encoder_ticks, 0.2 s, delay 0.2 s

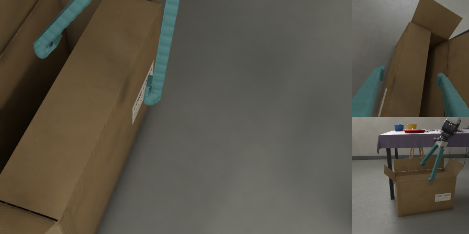R joints -19 44 102 51 20 43, 963 422 429, 23 36 -90, 90 26 34, 190. Torso joints 108. Camera 648 827 1094, 18 -50 -85, -88 -47 9
1835,2554,3208,2626,2277,2543,190,108

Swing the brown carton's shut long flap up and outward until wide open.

1825,2555,3212,2620,2246,2551,190,108
